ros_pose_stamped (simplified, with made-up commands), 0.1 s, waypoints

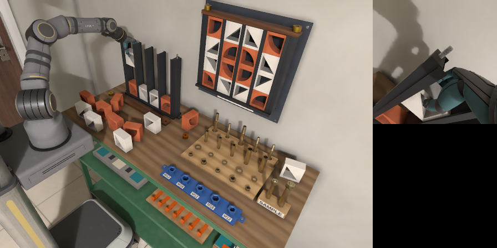R 642 170 1056, 11 -3 -99, 99 -6 11, 25, tips 13 19 104, 18 57 105, 3 57 104. Base. Camera -181 -822 1599, 63 46 -63, 62 -78 4
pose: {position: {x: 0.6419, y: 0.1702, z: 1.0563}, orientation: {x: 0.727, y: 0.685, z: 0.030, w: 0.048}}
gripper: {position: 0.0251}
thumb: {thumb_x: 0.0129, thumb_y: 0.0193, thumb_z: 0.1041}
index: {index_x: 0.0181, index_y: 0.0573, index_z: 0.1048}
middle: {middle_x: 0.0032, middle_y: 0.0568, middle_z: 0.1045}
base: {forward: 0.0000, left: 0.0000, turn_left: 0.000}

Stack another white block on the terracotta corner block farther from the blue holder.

pose: {position: {x: 0.6421, y: 0.1699, z: 0.9890}, orientation: {x: 0.727, y: 0.681, z: 0.041, w: 0.081}}
gripper: {position: 0.0094}
thumb: {thumb_x: 0.0138, thumb_y: 0.0291, thumb_z: 0.1022}
index: {index_x: 0.0171, index_y: 0.0493, index_z: 0.1029}
middle: {middle_x: 0.0032, middle_y: 0.0540, middle_z: 0.1035}
base: {forward: 0.0001, left: 0.0007, turn_left: 0.000}
